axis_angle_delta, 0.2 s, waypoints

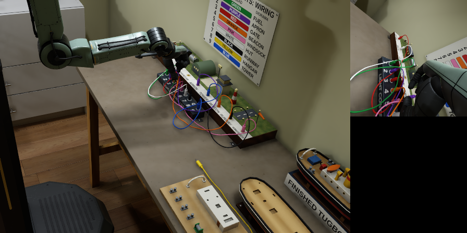R 591 28 103, 34 -17 -92, 64 76 10, 10, tips 22 36 129, 24 78 131, 8 52 89, -13 48 80. Base. Camera -91 -1141 916, 41 69 -60, 89 -44 10

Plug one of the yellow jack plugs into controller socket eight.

position: -1.4 -6.0 -0.2; rotation: 0.18 0.36 -0.92 7.6; gripper: 1.1; thumb: 0.0 0.0 0.0; middle: 0.0 0.0 0.0; ring: 0.0 0.0 0.0
base: 0.0 0.0 0.0
